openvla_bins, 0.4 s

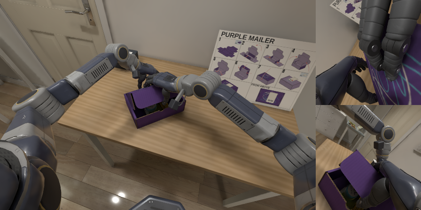R -9 -45 631, -28 39 88, -72 -69 8, 86, tips 17 -3 125, 21 101 124, 4 96 125, -13 91 122, -27 93 108. L -42 -97 754, 0 61 79, -88 37 -29, 80, tips 15 1 124, 21 -94 125, 4 -94 125, -13 -95 122, -28 -93 107. Base. Head 12 52. Camera 1386, 0 -61 -79

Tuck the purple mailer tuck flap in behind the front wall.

126 132 137 117 139 121 145 128 129 127 128 126 128 128 126 128 128 126 128 128 126 129 128 128 128 128 128 128 212 128 128 128 129 127 128 128 128 128 128 128 128 128 128 128 128 128 128 128 128
